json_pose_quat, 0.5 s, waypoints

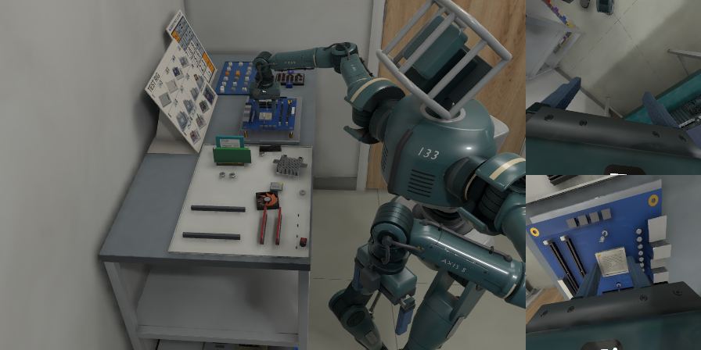R 91 -752 920, 0 0 -100, 82 -57 0, 47. L 413 262 1115, 0 0 -100, 0 100 0, 110. Base. Camera 880 701 1916, -37 -70 -62, -87 49 -4
{"right": {"position": [0.091, -0.752, 0.920], "rotation": [0.002, 0.887, 0.461, -0.001], "gripper": 0.047}, "left": {"position": [0.413, 0.262, 1.115], "rotation": [0.000, 0.000, -1.000, 0.000], "gripper": 0.110}, "base": [0.000, 0.000, 0.000]}

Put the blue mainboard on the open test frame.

{"right": {"position": [0.092, -0.751, 0.917], "rotation": [0.003, 0.887, 0.462, -0.002], "gripper": 0.037}}
